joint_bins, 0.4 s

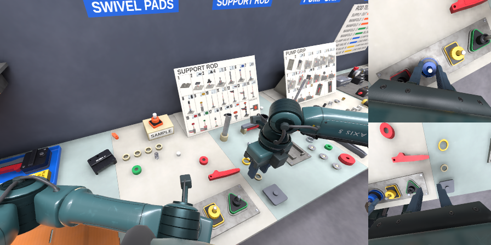R joints 71 76 -83 128 -100 84 -138, 338 -300 108, -1 0 -100, 19 -98 0, 35. L joints 60 6 -99 120 -142 93 -96, 270 -72 44, 30 -18 -94, -50 -87 0, 32. Torso joints 384. Base. Camera 111 -19 541, 74 -18 -65, -23 -97 0

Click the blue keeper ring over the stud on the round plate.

128 128 128 127 128 128 127 82 126 127 125 122 127 124 126 51 127 128 128 128
